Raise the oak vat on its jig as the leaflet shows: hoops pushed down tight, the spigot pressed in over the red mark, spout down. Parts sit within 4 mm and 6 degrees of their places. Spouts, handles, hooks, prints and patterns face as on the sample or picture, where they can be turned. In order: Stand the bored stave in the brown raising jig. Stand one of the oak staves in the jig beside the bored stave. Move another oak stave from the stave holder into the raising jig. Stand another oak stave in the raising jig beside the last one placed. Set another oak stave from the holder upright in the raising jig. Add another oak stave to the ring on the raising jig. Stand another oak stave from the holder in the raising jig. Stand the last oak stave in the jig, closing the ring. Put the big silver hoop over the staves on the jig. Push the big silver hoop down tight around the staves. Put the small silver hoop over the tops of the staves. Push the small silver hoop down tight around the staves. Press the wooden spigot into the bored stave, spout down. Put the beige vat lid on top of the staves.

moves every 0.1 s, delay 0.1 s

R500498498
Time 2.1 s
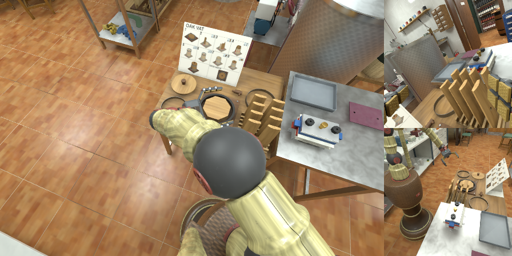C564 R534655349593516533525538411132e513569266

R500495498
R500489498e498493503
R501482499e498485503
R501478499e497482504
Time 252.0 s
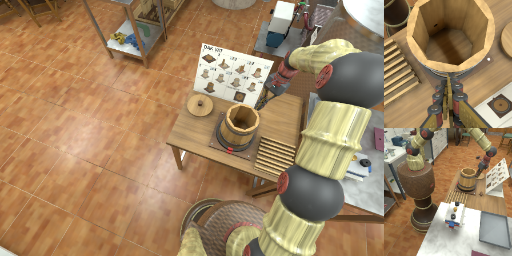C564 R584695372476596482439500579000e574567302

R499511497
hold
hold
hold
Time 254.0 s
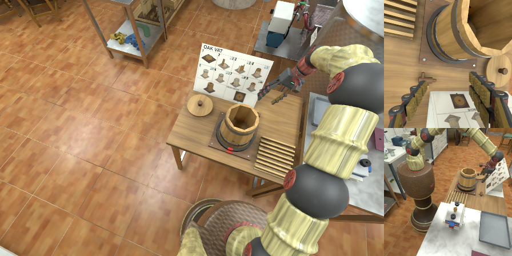C564 R597693384461592497408462512077e586575303

R504515503511485504500
R504515503511484504500
R504515502511485504500
R504516502512485504500
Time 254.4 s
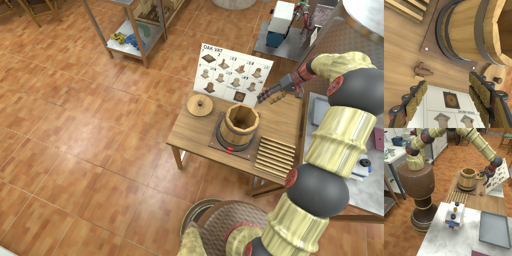C564 R598700386456590501411456485077e589580304

R504516502512485504500
R503516502512485504500
R503517502511485504500
R504516502511485504500
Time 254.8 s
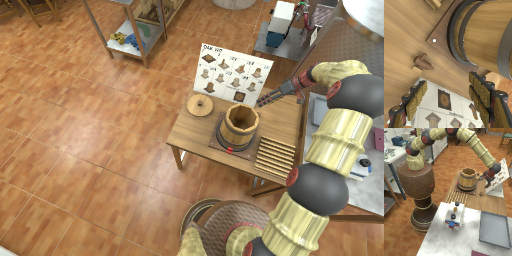C564 R600707387450586506420456459077e594587306

R504517502511485504500
R503517502512485504500
R503516502512485504500
R504516502512485504500
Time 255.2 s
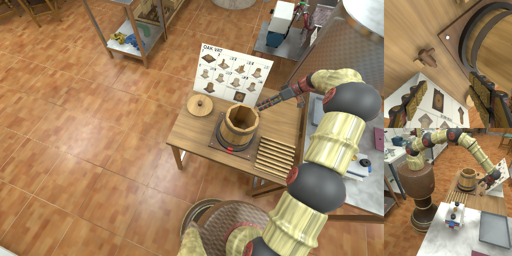C564 R601715389443582507435460435077e598596308

R504516502512485504500
R503516502511485504500
R503515502511485504500
R503515502511486504500
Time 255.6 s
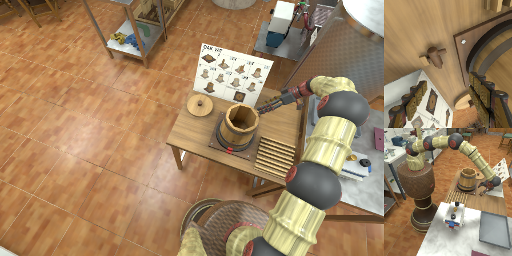C564 R602722390437577506454469417077e602608311

R503512500509489503500
R502508499506492502500
R501502499503496501500
hold
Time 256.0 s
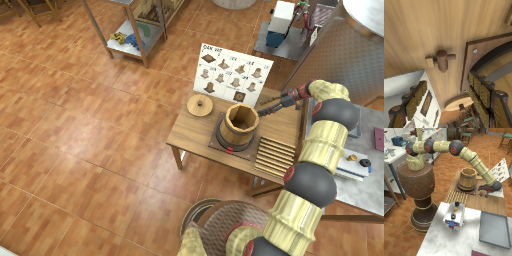C564 R603727391433574505466475409077e603616311

hold
hold
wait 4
R499498498
hold
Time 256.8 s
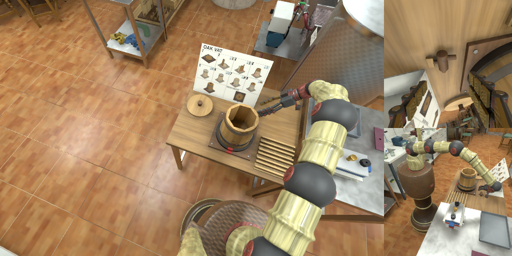C564 R603727391433574505465476409077e603616311

hold
hold
R499507499501500500500
R498516500502500500500
R497524499502500500500
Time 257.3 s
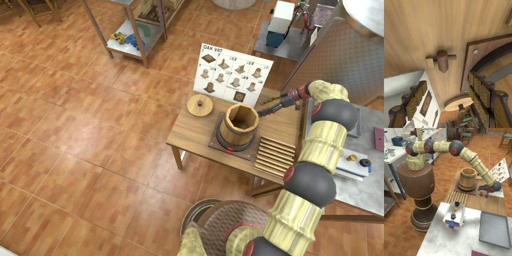C564 R603729391434574506465476409077e604619312

R498523499502500500500
R499521498
R500515499
R500508498
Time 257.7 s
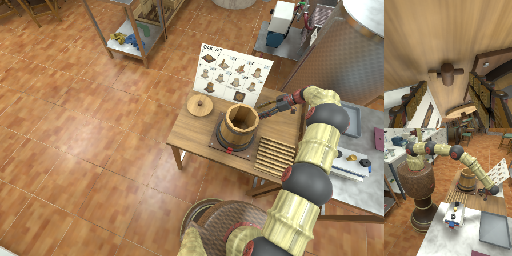C564 R602739391433574507466478409077e604626313

hold
hold
R500499498500500500460
R500499498500500500460
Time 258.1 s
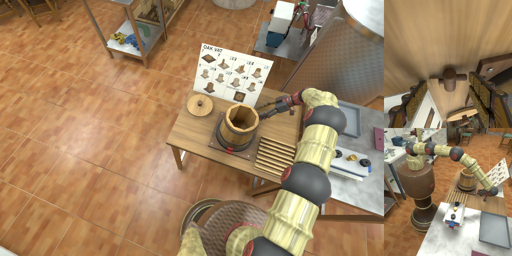C564 R602741392433574508466478409077e604627313

R500499498500500500460
hold
R500499498499500500460
R499499498499500500460
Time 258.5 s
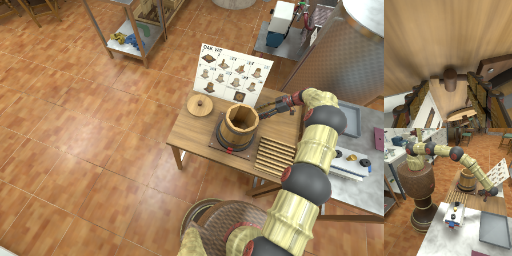C564 R602741392434574508465479409065e604627313

R499499498499500500490
R499499498500500500490
R499499498500500500490
hold
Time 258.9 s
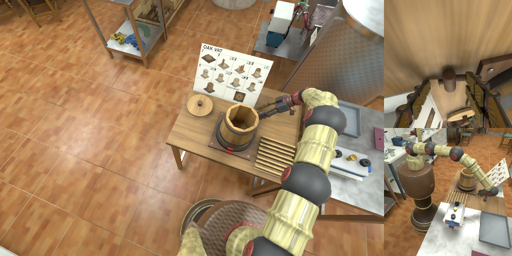C564 R602741392434574508465479409064e604626313

hold
hold
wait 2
R499487497
R499475496
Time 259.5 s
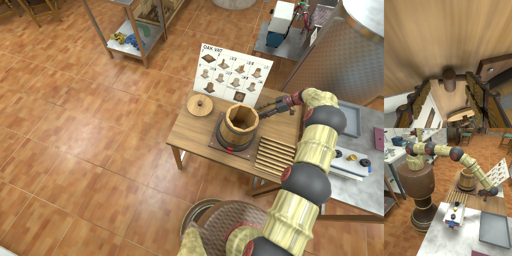C564 R602740391434574507465478409064e604625313

R502464490500502495500
R503465479500504491500
R504471469500506486500
R505482463500507484500
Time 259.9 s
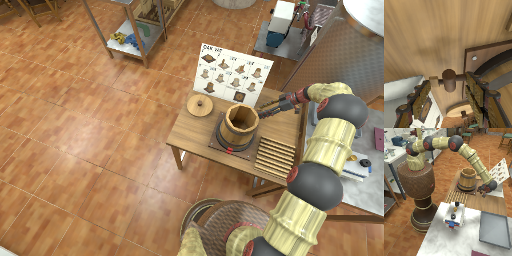C564 R603727384443582512458483411064e601600307

R505489462500507482500
R505491462499507482500
R503491463500508482500
R501491463501508482500
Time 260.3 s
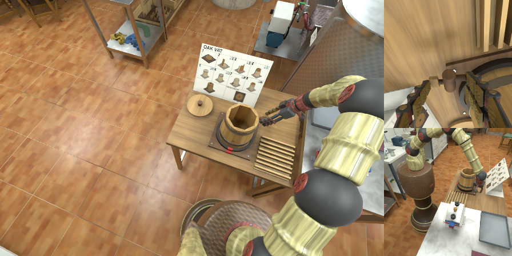C564 R605723369468593518445497417064e593577298

R498491462501509482500
R496491462502509483500
R495492462503509483500
R494493463503508483500
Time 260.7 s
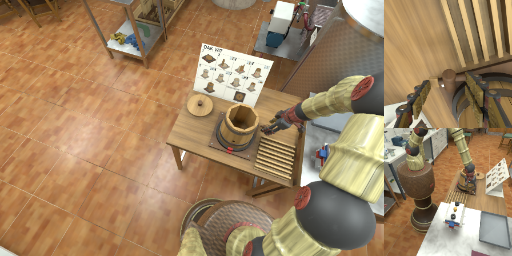C564 R604720354494597524436515425064e583562289

R492493463503509483500
R489494465504509483500
R487496466505509483500
R486499464505509483500
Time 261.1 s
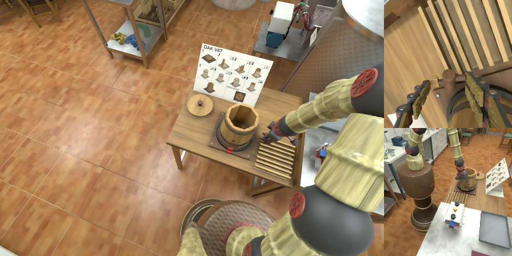C564 R600718340521593528433535434064e573554288

R483497468506508483500
R480497469506508483500
R477498473507508484500
R475499476507508484500
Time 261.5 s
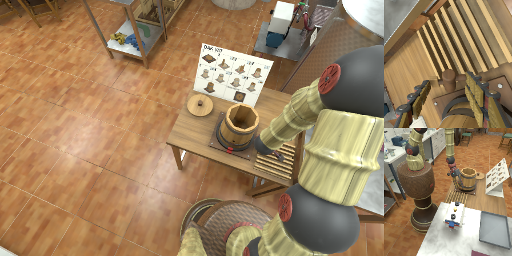C564 R593717327546582533437557446064e559556293

R472501478507508484500
R469501479508508483500
R467502481509507483500
R466502484509507484500
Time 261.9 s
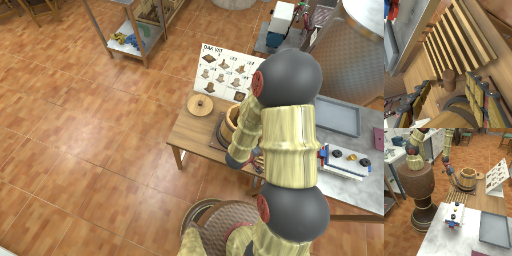C564 R581717319568565535449576460064e533568303

R466503487510506484500
R465503490510506484500
R465504492510505484500
R464504495510505484500
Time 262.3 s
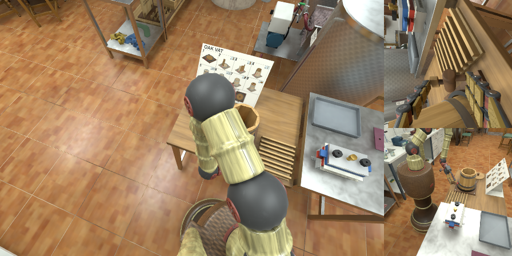C564 R567718314584541536466591475064e502586304

R465504498510505484500
R464504500511505485500
R465505502511504485500
R467504504510503485500
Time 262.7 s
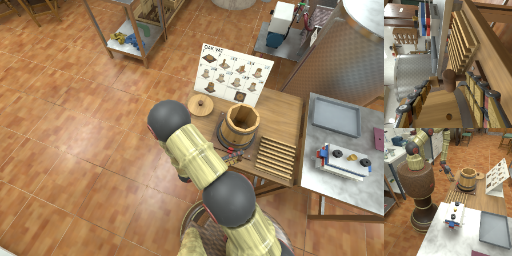C564 R552720315593515534487599491064e481605300

R474503504508502488500
R482502503506501492500
R492501500503500496500
R498499499
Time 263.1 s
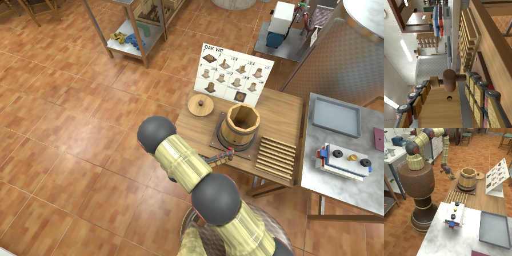C564 R544721316595500533500600500064e475617298

R500498499
hold
hold
hold
R504498509501500499500
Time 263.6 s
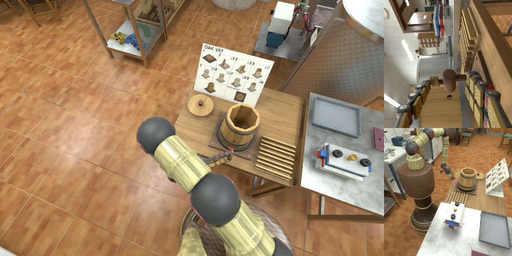C564 R544721316594500533500600500064e475617298

R506498519502500498500
R507498521
R506498517
R505498512501499500500
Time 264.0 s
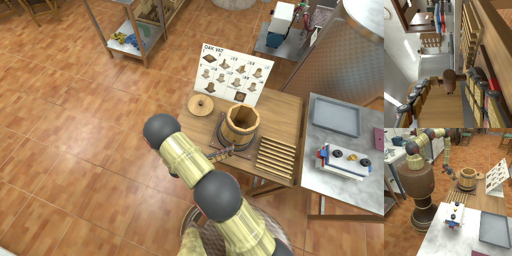C564 R546721323595498532502600502064e480618303

R505498509
R505498508
R506498508
R506499508
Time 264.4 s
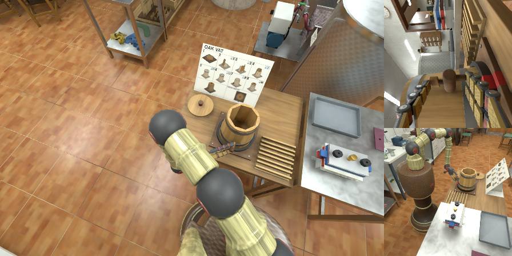C564 R548721328594498533502600503064e483618306

R505499507
R504499505
hold
R503499504
